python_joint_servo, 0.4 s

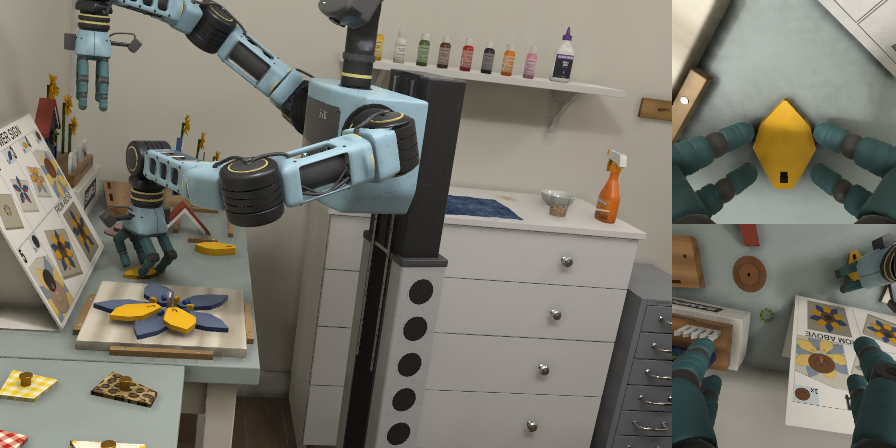R joints 127 23 -115 63 -56 98 126, 545 -163 1152, 0 0 -100, 0 100 0, 112, tips 19 -66 131, 19 66 131, -19 66 131, -19 -66 131. L joints 73 20 -86 92 -106 89 7, 452 25 856, 0 0 -100, 42 -91 0, 41, tips 19 29 113, 19 -29 113, -19 -29 113, -19 29 113. Torso joints 676. Base. Camera 632 1396 1355, -37 -89 -26, -93 35 12
right.servo_j([2.224, 0.395, -2.001, 1.107, -0.977, 1.716, 2.194])
right.gripper.move(0.112)
right.move_thumb(0.019, -0.066, 0.131)
right.move_index(0.019, 0.066, 0.131)
right.move_middle(-0.019, 0.066, 0.131)
right.move_ring(-0.019, -0.066, 0.131)
left.servo_j([1.280, 0.354, -1.494, 1.613, -1.851, 1.555, 0.114])
left.gripper.move(0.041)
left.move_thumb(0.019, 0.029, 0.113)
left.move_index(0.019, -0.029, 0.113)
left.move_middle(-0.019, -0.029, 0.113)
left.move_ring(-0.019, 0.029, 0.113)
torso.move(0.676)
base.move(0.000, 0.000, 0.000)

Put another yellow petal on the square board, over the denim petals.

left.servo_j([1.269, 0.354, -1.504, 1.608, -1.863, 1.540, 0.112])
left.gripper.move(0.024)
left.move_thumb(0.019, 0.021, 0.109)
left.move_index(0.019, -0.020, 0.109)
left.move_middle(-0.019, -0.020, 0.109)
left.move_ring(-0.019, 0.020, 0.109)
